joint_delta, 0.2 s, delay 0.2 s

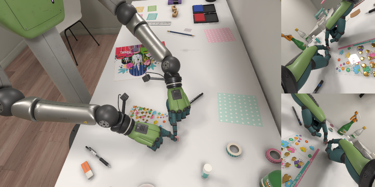R joints 33 15 -42 65 22 -32 13, 672 -85 5, 24 10 -97, 90 36 26, 0, tips 33 78 94, 29 110 122, 5 40 64, -10 38 59, -22 37 55. L joints 46 10 -52 44 80 -31 -49, 684 27 4, 17 -20 -97, -64 72 -26, 0, tips 33 -78 94, 29 -110 121, 6 -40 64, -10 -38 59, -22 -38 55. Camera 858 -326 621, -46 49 -74, 81 57 -12

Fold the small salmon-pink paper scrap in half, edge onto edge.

R496494502504489496506500t500500500i500500499m500500500r500499501l500500500 L504491501488501501495500t500500501i500499500m500501500r500501500l500500500
